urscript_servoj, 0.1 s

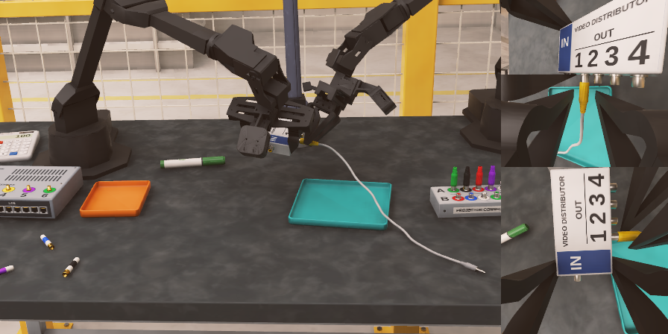R joints 51 31 74 27 89 70, 275 -61 897, -48 12 -87, 37 93 -8, 55. L joints 68 14 103 -8 31 140, 264 6 901, 27 -47 -84, -85 29 -44, 26. Camera 1511 -137 1389, -92 2 -39, 4 100 -4
servoj([0.8882, 0.5482, 1.2900, 0.4632, 1.5474, 1.2141]) # right
rq_move(44) # right
servoj([1.1854, 0.2373, 1.7928, -0.1397, 0.5459, 2.4404]) # left
rq_move(155) # left

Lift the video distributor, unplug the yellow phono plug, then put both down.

rq_move(61) # right
servoj([1.1853, 0.2387, 1.7919, -0.1415, 0.5449, 2.4404]) # left
rq_move(200) # left
